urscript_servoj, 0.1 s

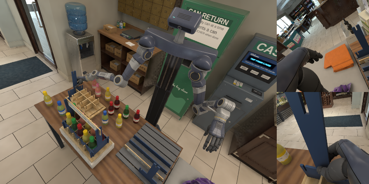R joints 30 41 82 57 16 -35 -15, 375 -721 100, 72 -14 -68, -19 -98 0, 1, tips 15 40 124, 24 56 125, 6 57 125, -10 43 56, -22 41 51. L joints 80 32 -37 118 46 -91 -14, 424 409 347, 24 1 -97, -97 -4 -24, 96, tips 15 12 123, 21 -106 124, 4 -106 125, -13 -107 122, -28 -104 102. Torso joints 785. Base. Camera 991 160 1013, -69 -27 -67, -48 86 15
servoj([0.5307, 0.7216, 1.4332, 0.9941, 0.2834, -0.6031, -0.2680]) # right
rq_move(252) # right
set_thumb([0.015, 0.040, 0.124]) # right
set_index([0.024, 0.056, 0.125]) # right
set_middle([0.006, 0.057, 0.125]) # right
set_ring([-0.010, 0.043, 0.056]) # right
set_little([-0.022, 0.041, 0.051]) # right
servoj([1.3967, 0.5548, -0.6430, 2.0509, 0.8092, -1.5888, -0.2421]) # left
rq_move(0) # left
set_thumb([0.015, 0.012, 0.123]) # left
set_index([0.021, -0.106, 0.124]) # left
set_middle([0.004, -0.106, 0.125]) # left
set_ring([-0.013, -0.107, 0.122]) # left
set_little([-0.028, -0.104, 0.102]) # left
set_torso([0.785])
set_base([0.000, 0.000, 0.0000])

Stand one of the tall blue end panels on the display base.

servoj([0.5258, 0.7225, 1.4289, 0.9758, 0.2638, -0.5715, -0.2694]) # right
rq_move(255) # right
set_thumb([0.017, 0.053, 0.119]) # right
set_index([0.023, 0.050, 0.123]) # right
set_middle([0.005, 0.051, 0.122]) # right
set_little([-0.021, 0.041, 0.051]) # right
servoj([1.3939, 0.5559, -0.6445, 2.0508, 0.8064, -1.5883, -0.2391]) # left
set_base([0.000, 0.000, -0.0003])
